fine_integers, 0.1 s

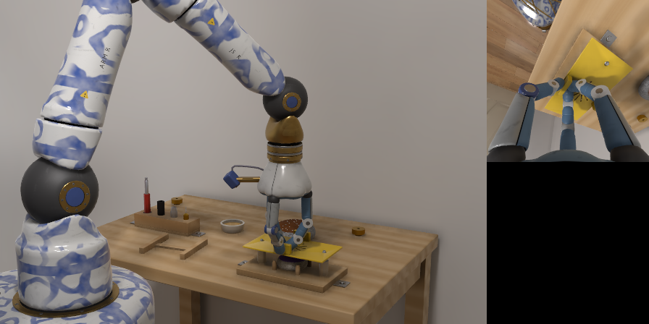R 358 -220 67, 2 1 -100, 100 2 2, 3, tips 0 -14 147, 6 4 145, -6 4 146. Base. Camera -644 -755 454, 83 51 -21, 52 -85 -1
35757,-21976,6704,21920,22439,339,300,0,-1440,14651,565,413,14514,-600,379,14609,0,0,0

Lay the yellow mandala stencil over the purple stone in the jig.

35761,-21976,6284,21914,22424,344,96,-100,188,13761,-837,-846,13420,814,-880,13510,-8,8,3
